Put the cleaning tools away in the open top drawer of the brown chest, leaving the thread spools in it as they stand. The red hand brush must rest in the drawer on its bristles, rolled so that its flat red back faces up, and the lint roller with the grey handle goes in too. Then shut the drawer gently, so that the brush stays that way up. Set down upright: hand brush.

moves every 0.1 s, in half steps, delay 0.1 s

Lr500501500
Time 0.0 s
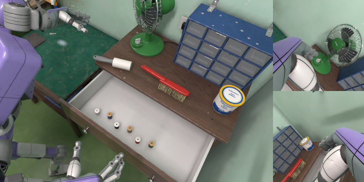C556 R485624285523540589596503473096t515488623i521606624m504606625r487607622e447664203 L461612400592540501512476404096t515512623i521394624m504394625r487393622e371614422

L496502504501500501500t500494501i500506501m500506500r500506500
L488506510503502506500t500489501i500511501m500512500r500512500
L472516523507504510500t500492501i500507501m500512500r500511500
L456524538512506517500t500494500i500505500m500505500r500505500
L439532552517508522500t500494501i500503500m500501500r500502500
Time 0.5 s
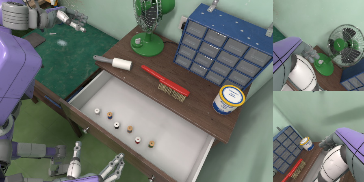C556 R485624285523540589596503473096t515488623i521606624m504606625r487607622e447664203 L456616405589546501511481402082t515502624i521404626m504406625r488405622e368620426

L431538561519510526500t500480501i500511501m500504500e475592537
L439536555516508524500t500498500i500501500m500501500e479584530
L457528539513506518500t500489500i500506501m500505500e492562520
L472522526512504514500t500510499i500496499m500499500e499544513
L478520523510504512500e503540511
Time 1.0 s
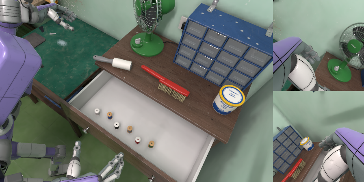C556 R485624285523540589596503473096t515488623i521606624m504606625r487607622e447664203 L443623416580560502506495400065t515490625i521411626m504409625r488406622e365637432

L475520526509504514500e497538509
L478520526509504514500e490532504
L484524523507504513500e484530502
L488526522509504511500e480524498
L489526523510504512500
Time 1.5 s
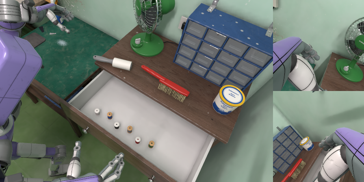C556 R485624285523540589596503473096t515488623i521606624m504606625r487607622e448664203 L438630423572569504501504400078t515500625i521407625m504407625r488406622e363648434

L488528524510504512500
L498544526512506517500e430492472
L516566529516508524500e441484472
L544582526518508525500e481488491
L568584515516508521500e534498513
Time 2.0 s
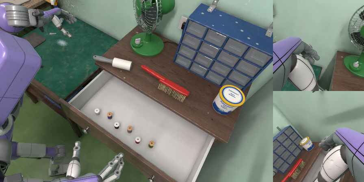C556 R485624285523540589596503473096t515488623i521606624m504606625r487607622e447664203 L440644430560579509494516402078t515500625i521407625m504407625r488406622e350647429

L585574501513506515500
L593568492510506512500
L596564489507504510500
L594560488504502507500
L596560486504502507500e623568510
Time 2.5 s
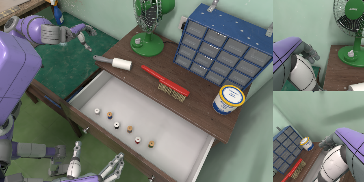C556 R485624285523540589596503473096t515488623i521606624m504606625r487607622e447664203 L463662428552585513487523404078t515500625i521407625m504407625r488406622e378657437

L597562485506502508500
L590556487507504507500
L580552488506504506500
L561540492504502504500e555522486
L539526493503500503500e532506492
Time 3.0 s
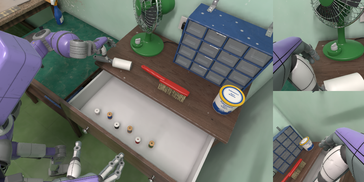C556 R485624285523540589596503473096t515488623i521606624m504606625r487607622e447664203 L483675425547587516483526405078t515500625i521407625m504407625r488406622e398668435

L520512497
hold
hold
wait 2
L501500501
L504502501499502499500
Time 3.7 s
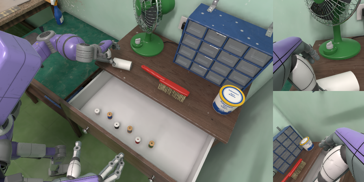C556 R485624285523540589596503473096t515488623i521606624m504606625r487607622e447664203 L486677425546587517483527405078t515500624i521407625m504407625r488406622e402669434

L509508503498502496500t500498500i500503500m500503500r500503500
L513518507497502494500t500495500i500506500m500505500r500505500
L517532508496504496500m500505500r500505500
L516542507496502496500t500496500i500504500m500504500r500505500
L510548504t500497500i500503500m500501500r500503500
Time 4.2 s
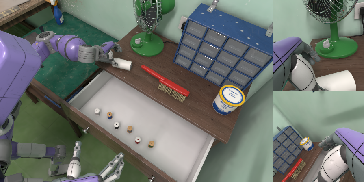C556 R485624285523540589596503473096t515488623i521606624m504606625r487607622e447664203 L490682426549586513482525405068t515495624i521413625m504412625r488411622e401670434

L507548501t500487500i500508500m500504500
L506546500t500498500i500502500m500501500
L504532501i500498500
L501520501t500505500
L501510501
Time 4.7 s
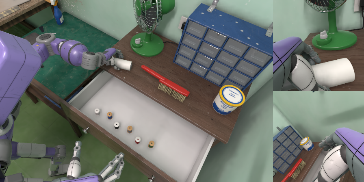C556 R485624285523540589596503473096t515488623i521606624m504606625r487607622e447664203 L491693427550586513482525405062t515491625i521415625m504414625r488413622e399673434

hold
hold
Lt500498500i500503500m500503500r500503500
Lt500496500i500505500m500505500r500505500
Li500505500m500505500r500505500
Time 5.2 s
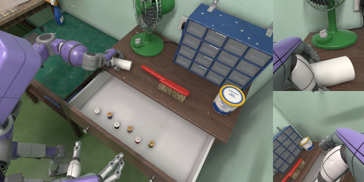C556 R485624285523540589596503473096t515488623i521606624m504606625r487607622e447664203 L491693427550586513482525405059t515491625i521417625m504416625r488416622e399673434

Lt500496500i500505500m500505500r500505500
Lt500496500i500505500m500505500r500505500
Lt500496500i500505500m500505500r500505500
Lt500496500i500505500m500505500r500505500
Lt500501500i500499500m500505500r500505500
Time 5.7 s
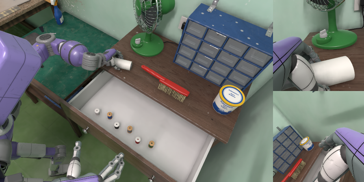C556 R485624285523540589596503473096t515488623i521606624m504606625r487607622e447664203 L491693427550586513482525405049t515487625i521423625m504423625r488423622e399673434

Lt500490498i500504499m500502499r500505500
Lt501478496i500510498m500504498r500502500
Lt502469493i500515497m500506498r500503499
Lt501471494m500507498r500504499
Lt501470493i499517497m500509498
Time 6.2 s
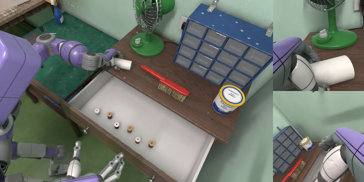C556 R485624285523540589596503473096t515488623i521606624m504606625r487607622e447664203 L491693427550586513482525405046t516485624i521424625m504424625r487425622e399673434

Lt501471493
hold
L500498500
L500490500
L499476499
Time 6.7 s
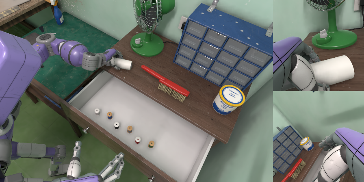C556 R485624285523540589596503473096t515488623i521606624m504606625r487607622e447664203 L491693427550586513482525405045t516484624i521424625m504425625r487425622e399673434

L500456492
L501440476499500501500
L503448445493498502500e549488489
L504468415489498503500t500471493e563480483
L503488401487496505500e570474479
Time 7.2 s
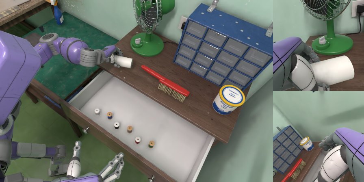C556 R485624285523540589596503473096t515488623i521606624m504606625r487607622e447664203 L492682416549587510483520404045t516484624i521424625m504425625r487425622e409670432

L503500398486496503500e567456476
L505518399486496503500e562442476
L502534405487496505500e556442473
L501562426490496504500e542466479
L500584448490498502500e527484484
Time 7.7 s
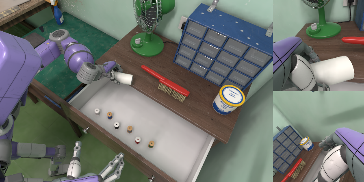C556 R485624285523540589596503473096t515488623i521606624m504606625r487607622e447664203 L492688392546589502486510401045t516484624i521424625m504425625r487425622e424658426

L499602472493498502500e517496488
L500602489e508504494
L500610497497500503500t499471493m501509498r501504499e506524497
L500606500
L500596500
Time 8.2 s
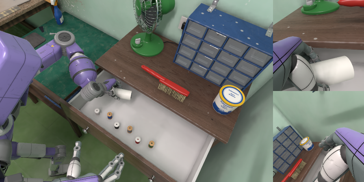C556 R485624285523540589596503473096t515488623i521606624m504606625r487607622e447664203 L492713388545589500487506401045t515485624i521424625m504425625r487425621e427660424

L500584500
L499570501
L499560501499500499500
L500544500
L500530500
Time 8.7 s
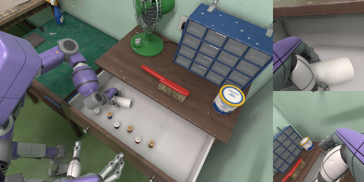C556 R485624285523540589596503473096t515488623i521606624m504606625r487607622e448664203 L492733388545589499487505401045t514484624i521424625m504424625r488425621e428671422

L499516499
hold
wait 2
L500502500
L500506500
L500510500
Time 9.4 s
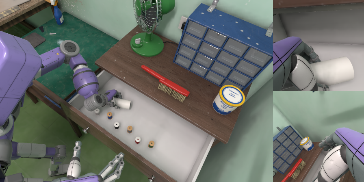C556 R485624285523540589596503473096t515488623i521606624m504606625r487607622e448664203 L492736388545589499487505401045t514484624i521424625m504424625r488425621e428673422

L501510501
L501512501t502471493i500517496
L500512500
L499512499
L499512499
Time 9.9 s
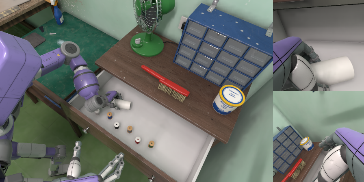C556 R485624285523540589596503473096t515488623i521606624m504606625r487607622e448664203 L492738388545589499487506401045t515485624i521425625m504425625r488425621e428674421

L500498500
L500498500
hold
hold
hold
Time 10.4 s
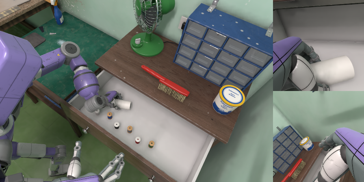C556 R485624285523540589596503473096t515488623i521606624m504606625r487607622e448664203 L492738388545589499487505401045t516485624i521425625m504425625r488425621e428674421

hold
Lt500481497i499511498m500506499r500503500
Lt500495500i500503500m500501500r500501500
Lt500501500i500499500m500499500r500499500
Lt500501500i500498500m500498500r500498500
Lt500501500i500498500m500498500r500497500
Lt500502500i500498500m500498500r500497500
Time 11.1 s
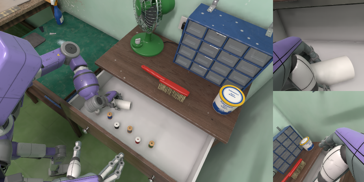C556 R485624285523540589596503473096t515488623i521606624m504606625r487607622e448664203 L492738388545589499487505401050t516487625i521422625m504422625r488423622e428674421

Lt500506500i500494500m500494500r500493500
Li500492500m500493500r500492500
Lt500503500i500495500
hold
L500498500t499502500i500497500m500496500r500496500
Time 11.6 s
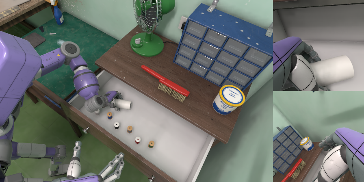C556 R485624285523540589596503473096t515488623i521606624m504606625r487607622e448664203 L492738388545589499487505401062t516492625i521415625m504415625r488414622e428674421

L500486500
L500468500
L500442500t500501500
L500422497501504499500
L501402490503510497500
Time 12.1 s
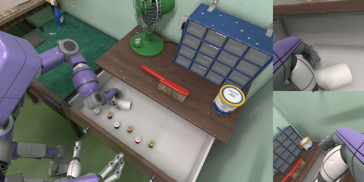C556 R485624285523540589596503473096t515488623i521606624m504606625r487607622e448664203 L492727388546589499486506401068t515495625i521412625m504412625r487411622e427669423

L501392484503516497500
L502384480504520496500
L505384480504520496500e490446507
L507388481504520496500e489444509
L514390483504522493500t500497500i500503500m500503500r500503500e490448502
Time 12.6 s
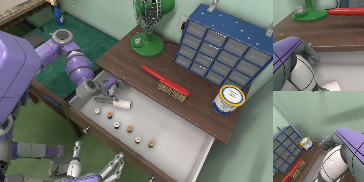C556 R485624285523540589596503473096t515488623i521606624m504606625r487607622e447664203 L493698383549587494471510405068t515495625i521412625m504412625r487411622e424656425

L527394487506522494500t500495500m500502500e493456502
Re494494497 L548398493503520494500t500501500i500501500m500501500r500501500e500458494
L569418500501518496500t500498500i500502500m500501500r500501500
L589434508503516494500t500500499i499500500
L602456515504512496500t500499500i499500500
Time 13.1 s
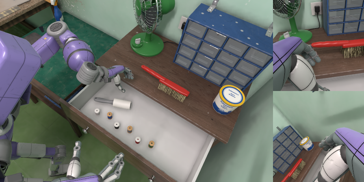C556 R485624285523540589596503473096t515488623i521606624m504606625r487607622e447664203 L507675381551585488455514412062t515492624i521415625m504414625r488414622e425647424

L608476520503508497500i500499500
L614488523500506497500
L617494526500504497500
L614498526501504496500
L609500524
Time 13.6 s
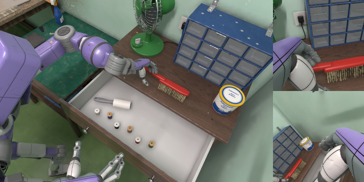C556 R485624285523540589596503473096t515488623i521606624m504606625r487607622e447664203 L536671387551585486450516415063t515492625i521414625m504415625r488414622e437646414

L602500523503502497500
L585500518501502499500
L560500513500502497500
L534502508
L514504505
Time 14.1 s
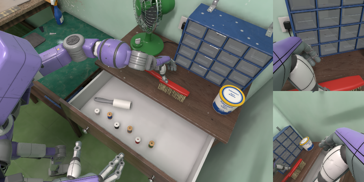C556 R485624285523540589596503473096t515488623i521606624m504606625r487607622e447664203 L555670391552584485448517416063t515492625i521414625m504415625r488414622e447647403

L504502501501500499500
hold
hold
L501508496
L500518492499500501500t500498500i500503500m500503500r500503500
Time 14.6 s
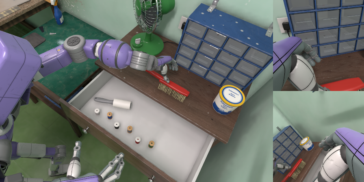C556 R485624285523540589596503473096t515488623i521606624m504606625r487607622e447664203 L555670391552584485449517416063t515492625i521414625m504415625r488414622e447647402

L503534489t500496500i500505500m500505500r500505500
L504548493i500505500m500505500r500505500
L507556496t500496500i500505500m500504500r500504500
L507556498t500496500r500503500
L507544498
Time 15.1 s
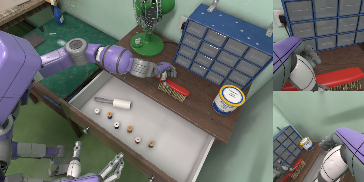C556 R485624285523540589596503473096t515488623i521606624m504606625r487607622e447664203 L557682389551584485448517416051t515487625i521421625m504421626r488420622e448653402

L504528498t501488498i500507499m500505499
L503512500t500498500i500502500m500501500
Lt500502500i500498500
hold
Lt500498500i500503500m500503500r500503500
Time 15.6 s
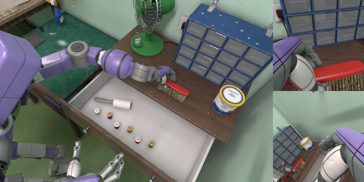C556 R485624285523540589596503473096t515488623i521606624m504606625r487607622e447664203 L557686389552584485448517416046t515483624i521423625m504422625r488421622e448655401

Lt500495500m500505500r500505500
Lm500505500r500505500
Lt500496500i500504500m500505500r500505500
Lt500496500i500504500m500505500r500505500
Li500504500m500505500r500505500
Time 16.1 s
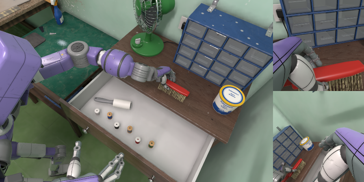C556 R485624285523540589596503473096t515488623i521606624m504606625r487607622e447664203 L557686389551584485448516416035t515479624i521429625m504429626r488428622e448655401

Lt499500500i500499500m500501500r500506500
Lt500489498i500504499m500503499
Lt501478495i500510498m500505498r500503499
Lt502470491i500515496m500508497r500505499
Lt502472491r500505498
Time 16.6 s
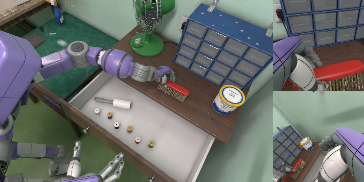C556 R485624285523540589596503473096t515488623i521606624m504606625r487607622e447664203 L557686389551584485448516416031t516477624i521430625m504431625r487431622e448655401

Lt502471491i499516496m500510497
hold
Lr501504499
Lt501471490
L500498500
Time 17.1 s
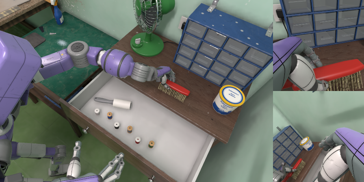C556 R485624285523540589596503473096t515488623i521606624m504606625r487607622e447664203 L557686389552584485448516416031t516477625i521431625m504432625r487432622e448655401

L500490500
L499478499
L496456490
L491440475e500464494
L479446444
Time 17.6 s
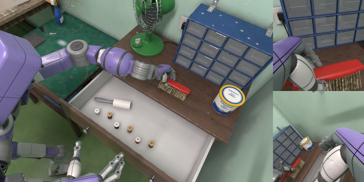C556 R485624285523540589596503473096t515488623i521606624m504606625r487607622e447664203 L556679387552584485448516416031t516476624i521430625m504431625r488432622e448650401

L468470417500498500500
L464490402500496500500
L462500398500496500500
L462518400500496500500
L467538407
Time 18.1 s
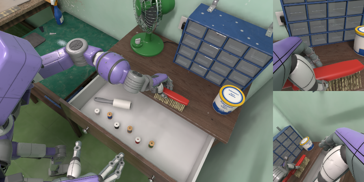C556 R485624285523540589596503473096t515488623i521606624m504606625r487607622e447664203 L547676364552584486451517415031t516476624i521430625m504431625r488432622e451647396

L477566426499498501500
L486586445499498501500
L497598472
L501604484
L504606496
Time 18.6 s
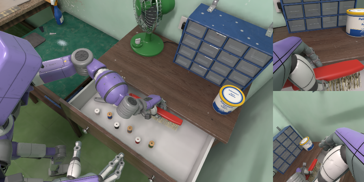C556 R485624285523540589596503473096t515488623i521606624m504606625r487607622e447664203 L544698351552584487452516414031t516476624i521430625m504431625r488432622e455657390

L504602496t500471490m501509497
L503592497
L503580497
L501566499
L500558500
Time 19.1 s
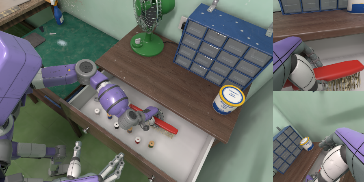C556 R485624285523540589596503473096t515488623i521606624m504606625r487607622e447664203 L545721350552584487452516414031t516476624i521431625m504431625r488432622e455669386

L500544500
L500528500
L500512500
hold
hold
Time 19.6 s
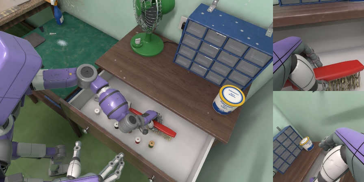C556 R485624285523540589596503473096t515488623i521606624m504606625r487607622e447664203 L546728350552584487452516414031t516476624i521431625m504431625r488432622e455673385

hold
L499502499
L500506500
L500510500
L500510500
L499510499
L500510500e503498494
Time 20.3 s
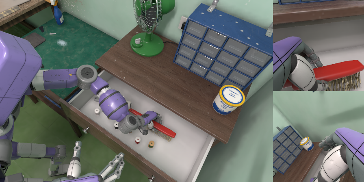C556 R485624285523540589596503473096t515488623i521606624m504606625r487607622e447664203 L546730350552584487452516414031t516476624i521431625m504431625r488432622e455675384

L500510500e506492494
L500498500e500502500
Le499508501
hold
L499500501
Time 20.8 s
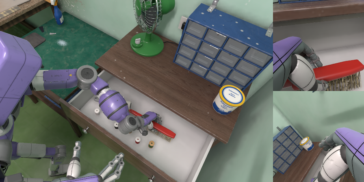C556 R485624285523540589596503473096t515488623i521606624m504606625r487607622e447664203 L546731350552584487452516414031t516476624i521431625m504431625r488432622e455675384

hold
hold
R502506504497498497500t500501501i500499501m500498500r500498500 Lt499475492i500514496m500508497r500503499
R503514511496494493500t500505501i500495501m500495500r500495500 L500500500t499490498i500506499m500503499r500501500
R506528520493490487500t500504501i500495501m500495500 Lt500501500i500499500m500499500r500499500
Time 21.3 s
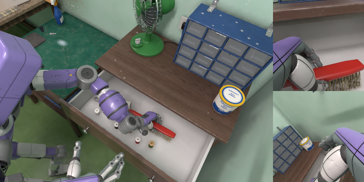C556 R485625286523541588597502474096t515489623i521604625m504605625r487605622e447665203 L545731350552584487452516414031t515477624i521431625m504431625r487432622e455675384

R509540528488486483500t500508501i500493501m500495500r500495500
R511556538484482479500i500494500m500495500r500495500 Lt500501500i500498500m500498500r500498500
R512566542484478476500t500506500m500495500r500495500 Lm500499500r500499500
R511578544481476474500t500504500i500496500m500495500r500495500 L500492500t500502500i500497500m500497500r500497500
R512586542481476474500t500504500i500495500m500495500r500495500 L500478500t500508500i500492500m500492500r500491500
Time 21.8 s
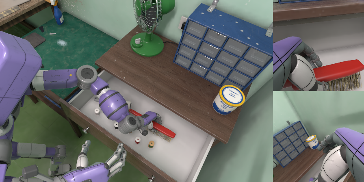C556 R488638294517548586598482490082t515499624i521595625m504597625r488597622e445676203 L545731350552584487452516414036t516479625i521428625m504429626r487430622e455674384

R511596541481478474500t500505500i500495500m500495500r500495500 L500456500t500509500i500491500m500491500r500490500
R508604538484480476500t500505500i500496500m500495500r500495500 L500438500t500506500i500495500
R505610532485482478500t500504500i500495500m500495500r500495500 L497418500i500498500
R505610524488486483500t500504500i500495500m500495500r500495500 L493406499
R502612516490488488500t500504500i500495500m500495500r500495500 L482400499t500499500
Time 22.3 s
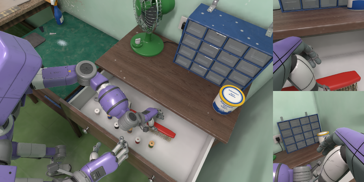C556 R490664304513557581592462512068t515505624i521587625m504589625r488589622e436690203 L545716350552584487452516414053t515487625i521420625m504420626r487420622e455665388

R499614510493490490500t500504500i500495500m500495500r500495500 L469402498
R497616506494492492500t500504500i500495500m500495500r500495500 L453410497
R499616504494494492500t500504500i500495500m500495500r500495500 L442418494
R499616504493494493500t500504500i500495500m500495500r500495500 L433422494
R499614504493494493500t500504500i500495500m500495500r500495500 L428426495
